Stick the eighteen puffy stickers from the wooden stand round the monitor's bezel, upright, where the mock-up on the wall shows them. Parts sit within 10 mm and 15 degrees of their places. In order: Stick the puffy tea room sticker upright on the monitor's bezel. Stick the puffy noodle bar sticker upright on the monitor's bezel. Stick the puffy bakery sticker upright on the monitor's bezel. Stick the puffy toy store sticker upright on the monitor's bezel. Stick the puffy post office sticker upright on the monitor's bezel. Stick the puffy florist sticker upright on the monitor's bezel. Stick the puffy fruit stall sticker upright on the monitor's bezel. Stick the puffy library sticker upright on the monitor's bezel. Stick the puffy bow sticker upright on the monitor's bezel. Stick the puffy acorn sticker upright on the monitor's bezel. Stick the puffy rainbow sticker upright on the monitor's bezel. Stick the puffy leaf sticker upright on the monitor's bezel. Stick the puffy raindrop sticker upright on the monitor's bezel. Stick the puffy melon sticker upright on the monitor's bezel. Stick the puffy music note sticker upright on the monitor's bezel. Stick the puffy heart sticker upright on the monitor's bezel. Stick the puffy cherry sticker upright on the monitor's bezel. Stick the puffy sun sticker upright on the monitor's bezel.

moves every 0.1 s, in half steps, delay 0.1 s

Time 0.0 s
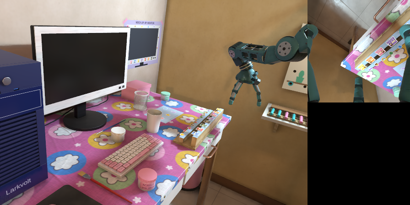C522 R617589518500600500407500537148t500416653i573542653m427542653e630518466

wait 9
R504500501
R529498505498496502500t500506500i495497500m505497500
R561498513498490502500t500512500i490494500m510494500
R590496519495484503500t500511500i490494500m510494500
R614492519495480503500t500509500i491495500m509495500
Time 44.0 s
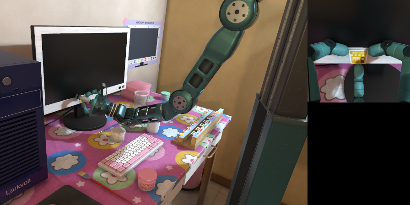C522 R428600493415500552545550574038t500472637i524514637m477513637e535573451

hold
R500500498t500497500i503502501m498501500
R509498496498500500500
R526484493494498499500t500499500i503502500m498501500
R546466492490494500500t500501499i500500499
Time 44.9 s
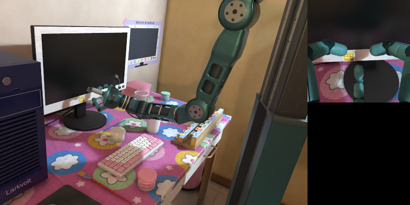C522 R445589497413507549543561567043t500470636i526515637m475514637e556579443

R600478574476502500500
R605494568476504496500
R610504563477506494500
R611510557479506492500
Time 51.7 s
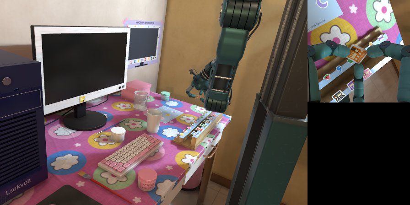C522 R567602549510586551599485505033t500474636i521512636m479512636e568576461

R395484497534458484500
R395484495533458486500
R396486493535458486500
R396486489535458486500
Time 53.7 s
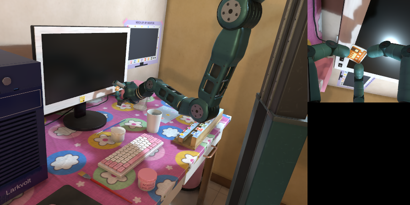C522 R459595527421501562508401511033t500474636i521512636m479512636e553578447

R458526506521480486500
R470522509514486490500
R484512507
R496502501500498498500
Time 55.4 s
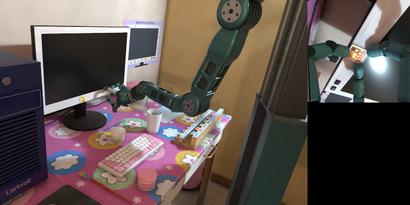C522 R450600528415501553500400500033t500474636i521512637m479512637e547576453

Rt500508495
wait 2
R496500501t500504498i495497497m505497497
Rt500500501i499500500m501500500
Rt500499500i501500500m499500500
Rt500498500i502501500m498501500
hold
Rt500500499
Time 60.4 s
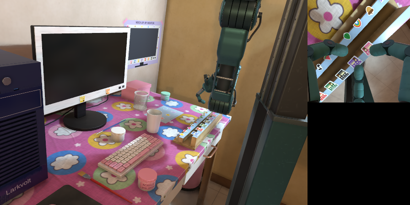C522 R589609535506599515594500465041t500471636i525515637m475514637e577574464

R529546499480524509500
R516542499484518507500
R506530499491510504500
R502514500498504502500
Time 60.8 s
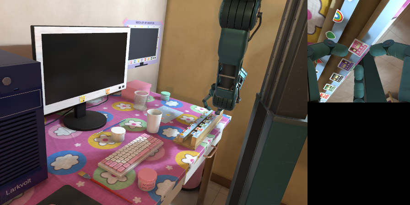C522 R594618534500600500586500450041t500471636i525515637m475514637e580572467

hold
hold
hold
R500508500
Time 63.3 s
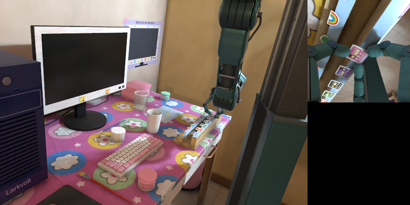C522 R594622534500600500586500449033t500474637i522512637m480512638e579573467

hold
hold
R500496500
R500488500502500498500
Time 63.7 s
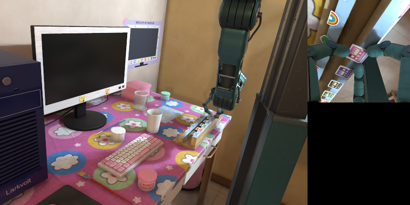C522 R594622534500600500586500449033t500474637i521512637m480512637e579573467

R492470499507494493500
R481452494512484488500
R455444492517474483500
R427446486522468480500
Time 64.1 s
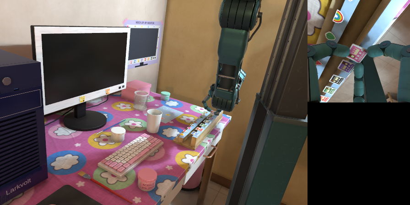C522 R592614534506600507590498456033t500474637i521512637m480512637e576575463

R404458482522464478500
R392468480522462480500
R386476477522460482500
R387480475523460484500
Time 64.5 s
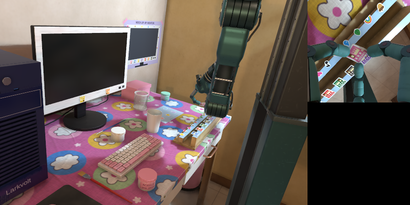C522 R571605530517595528597488481033t500474637i521512637m480512637e566578452

R387482473523460484500
R387482471523460486500
R388484469523460486500i497497497
R390484469523460488500
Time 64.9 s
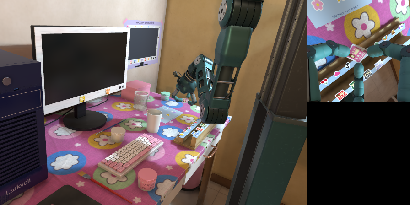C522 R546601525517585549597476508033t500474637i521512637m480512637e563579440

R390484467525460488500i497497498m502498498
R391484463525458488500i497497498
R394484460525458488500
R394484458526458491500i497497498
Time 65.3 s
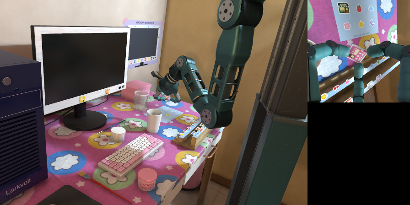C522 R522597518508573568588463530033t500474637i521512637m479512637e565580436

R394486456526458491500i497497498
R395488454527458489500i497497498
R397488452528460489500i497497498m502498498
R397488450528460491500i497497498m502498498
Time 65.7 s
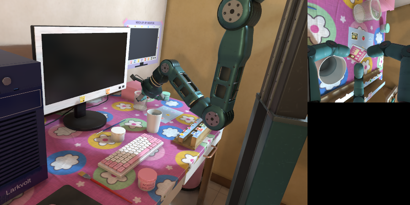C522 R498593509490558581572447546033t500474637i521512637m479512637e565580436

R398488448528460491500i497497498m502498498
R398490448530462491500i497497498
R400490445530462491500i497497498
R401490443530464489500i497497498m502498499
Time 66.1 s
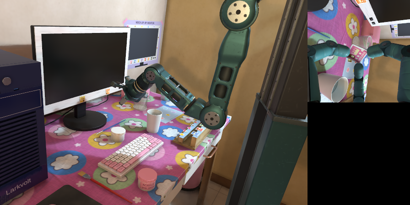C522 R475590498469540587553432550033t500474637i521512637m479512636e560579438

R401492443530464489500i497497498m502498499
R403496441532464490500i497497498m502498499
R405500440534464490500i497497498
R405504440535464488500i497497498
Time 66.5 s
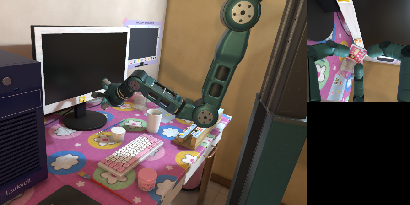C522 R453588485449522583534416543033t500474637i521512637m479512636e550578438

R409512440535464486500i497497498
R413520443537464487500i497497498
R418526450537466487500i497497498m502498499
R422530459535468486500i497497498m502498499
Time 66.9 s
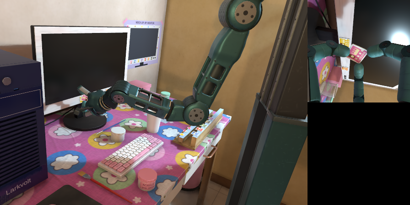C522 R432591472430506571516404524033t500474637i521512637m479512636e540576436

R431532475529472485500i497497498m502498499
R443532489523476486500i497497498
R457528504518482489500i497497498
R470522511514486490500i497497498m502498498
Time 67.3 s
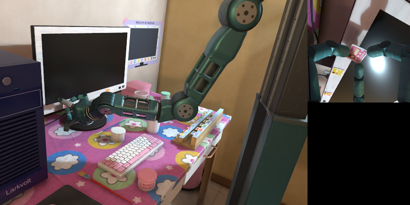C522 R418598467418500557503400504033t500474637i521512637m479512636e531573436

R484512507i497497498m502498498
Ri497497498m502498499
R500502500i497497498m502498499
hold
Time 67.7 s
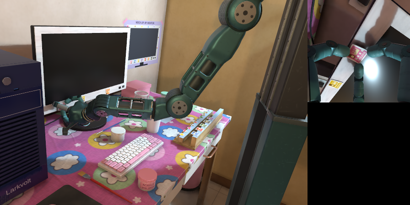C522 R415600468415500553500400500033t500474637i521512637m479512636e529572437

hold
R495498505
R490498508
hold
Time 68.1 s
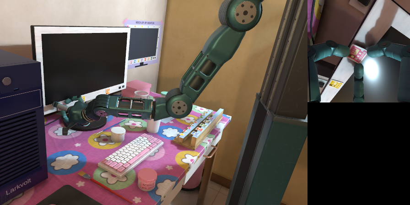C522 R414600469415500553500400500033t500474637i521512637m479512636e528572437

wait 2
Rt500504498i495495497m505496497
Rt500506497i491493495m508493495
R497500504t500508496i490492493m510492493
R495500503i489492493m510492493
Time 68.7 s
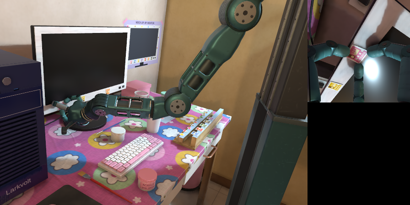C522 R413600469415500553500400500033t500474636i521512636m479512636e527571438

R495500505i489492493m510492493
Ri489492493m510492493
Ri489491493m510492493
Ri489491493m510492493
R498502502i490491493m510492493
Ri490491493m510492493
Ri490491493m510492493
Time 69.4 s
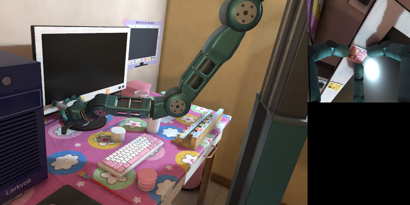C522 R413600469415500553500400500033t500474637i521512636m479512636e527571438

Ri490491493m510492493
R498500500i490491493m510492493
Ri490491493m510492493
Ri490491493m510492494
Ri490491493m510492494
Rt500507496i490492494m509492494
R498500502t500503498i495496497m505496497
R497500504t500499500i499500500m501500500
R495500503i501501500m499501500
Rt500498500i502501500m498501500
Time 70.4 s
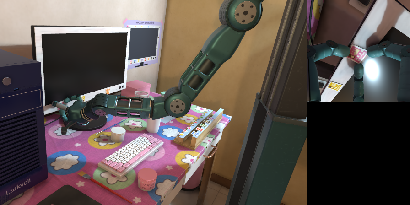C522 R413600469415500553500400500034t500474636i521512636m479512636e527571438

Rt500499500
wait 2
Rt500499501m498501501
Ri502501501
R500500502
hold
Ri502501501
hold
Rt500499500m499501501
Rt500498500m498501501
R500500500t500496500i503502501m496502501
R505498497t500498500i504502501
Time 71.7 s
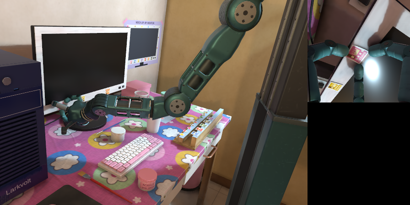C522 R413600469415500553500400500038t500471637i524514636m477513636e527571438

R518490491495504503500m496502501
R535478486486512508500i501500500m499501500
R556466494477520514500t500501500i499499500m500500499
R573460510468528517500m501499499
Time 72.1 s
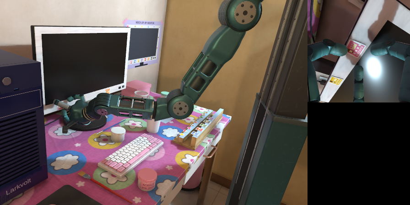C522 R419596468418501558504400507044t500470637i527515637m474515637e534574436

R584464530462534517500
R587468545458536517500
R592476554458538517500
R595484556461538515500
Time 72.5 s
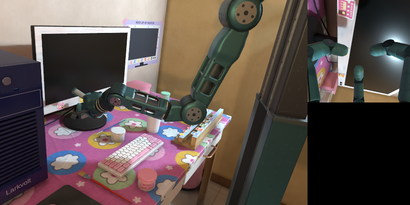C522 R437589475434511575521408532042t500471637i525515637m474515636e546578437

R597494557461536513500
R600500555463536513500
R602504556465538512500
R602508556466538510500
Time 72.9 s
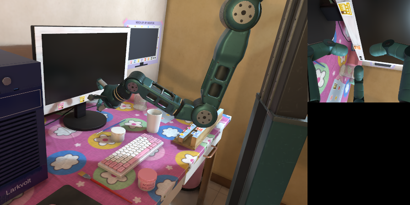C522 R460589487454529584541423549042t500471637i525515637m474515636e557579438

R602510552466538510500
R603512550468538510500
R605512548468540510500
R605512546468540510500
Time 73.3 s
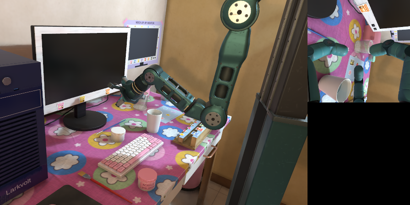C522 R483592498475549584561441553042t500471637i525515637m474515636e565580436

R606512544470542511500
R606512542470542511500
R606514540470542511500
R607516538470544509500
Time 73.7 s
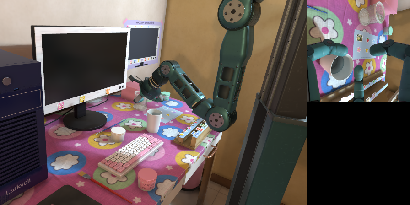C522 R507595507495567574580459543042t500471637i525515637m474515636e568579433

R610516535472544509500
R610514533473546511500
R613516529473546511500
R613518527473544511500
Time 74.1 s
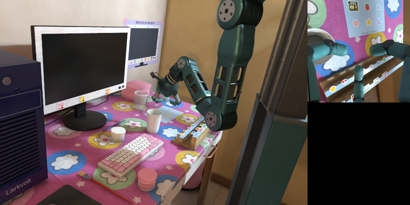C522 R531599514510582557594474521042t500471637i525515637m474515636e565579433

R613518525473544511500
R613518525475546514500
R616520524475546514500
R616518522475544516500
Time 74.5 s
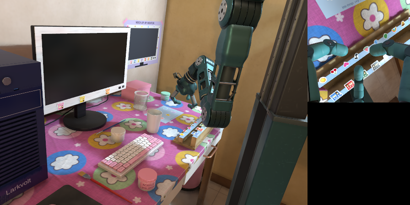C522 R556603519516592535599486493042t500471637i525515637m474515636e564579441

R612520519477542516500
R607526516476542518500
R590534511478538518500
R566542508481530517500
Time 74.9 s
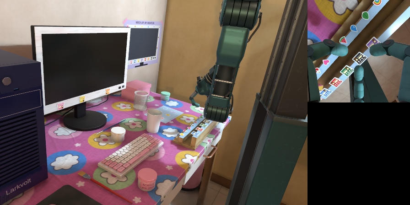C522 R580608522509599513593496464042t500471637i525515637m474515636e570578453

R540546505483522513500
R520544502488518510500
R508530501493510505500
R502512500498504502500
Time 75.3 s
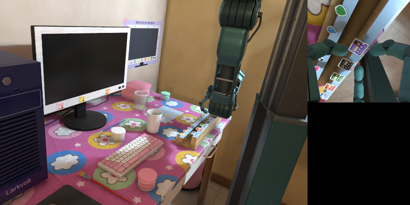C522 R587618522500600500586500449042t500471637i525515637m474515636e574577456

R500502500
hold
hold
R500506500
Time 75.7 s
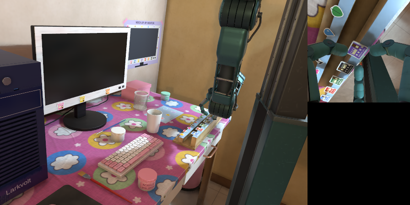C522 R588619522500600500586500449042t500471637i525515637m474515636e574577456

R500514500
R502516500
R502514502
hold
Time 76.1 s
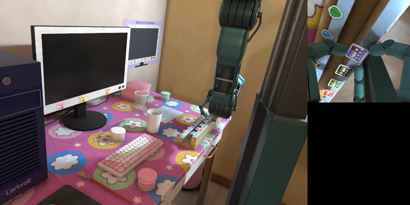C522 R588622522500600500586500449042t500471637i525515637m474515636e573577456

R500502500
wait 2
R498498500
R498494500i501500500
R500496500
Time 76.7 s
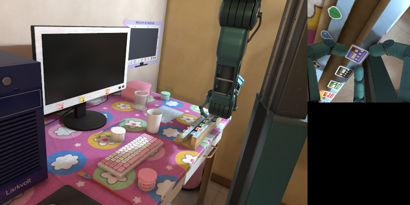C522 R588622522500600500586500449042t500471637i525515637m474515636e573577456

R500500500
R500502500
R500502500
hold
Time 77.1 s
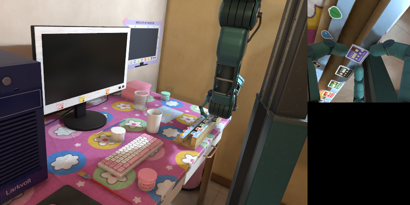C522 R588622522500600500586500449042t500471637i526515637m474515636e573577456

hold
Rt500503500i498499500m502499500
Rt500505500i496497500m504498500
Rt500505500
Rt500504500i496497500m504498500
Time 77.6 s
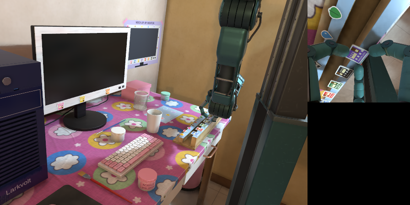C522 R588622522500600500586500449035t500474637i523513637m477513636e573577456

Rt500498500i496497500m504498500
Ri496497500m504498500
Rt500500499i498499499m502499499
Rt500502499i497498498m502499498
hold
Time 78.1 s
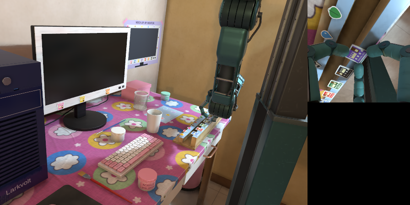C522 R588622522500600500586500449033t500474637i521512637m479512637e573577456

Ri498499498
hold
Rt500502499
hold
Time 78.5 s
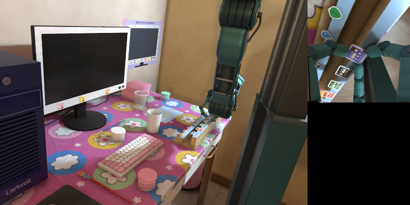C522 R588622522500600500586500449033t500474637i521512637m479512636e573577456

hold
R500496500
R498488500500498500500
R494470501507492495500
R485452503514482490500
